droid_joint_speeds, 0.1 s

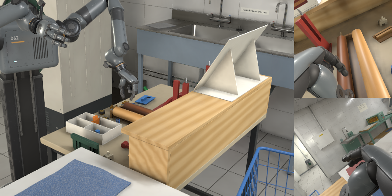R joints 75 58 -37 125 -141 73 -48, 533 42 488, 50 80 -33, 86 -48 14, 96, tips 17 -13 122, 29 106 124, 6 107 125, -18 107 121. L joints 37 129 -70 138 -137 31 -75, 363 399 104, 10 -15 -98, -81 -59 1, 16, tips 17 -24 124, 25 -69 125, 6 -43 74, -13 -40 67. Torso joints 674. Base. Camera 1942 -502 837, -78 50 -38, 53 85 2

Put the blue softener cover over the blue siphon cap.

[-0.01, 0.01, 0.01, 0.00, 0.01, -0.01, 0.00, 0.00, 0.000, 0.000, 0.000, 0.000, 0.000, 0.000, 0.000, 0.000, 0.000, 0.000, 0.000, 0.000, -0.21, 0.44, -0.27, -0.16, -0.10, -0.52, 0.08, 0.83, 0.000, 0.000, 0.000, 0.000, 0.000, 0.000, 0.000, 0.000, 0.000, 0.000, 0.000, 0.000, 0.000, 0.000, 0.000, 0.00]
